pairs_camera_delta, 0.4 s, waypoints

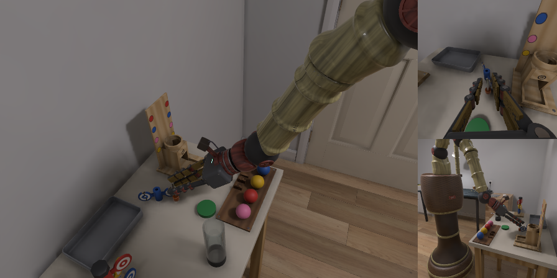R -91 130 776, -77 39 50, 15 -65 74, 25. Camera 667, -7 -75 -66

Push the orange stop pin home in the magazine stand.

position x=-1 y=+1 z=+0 grip=-25
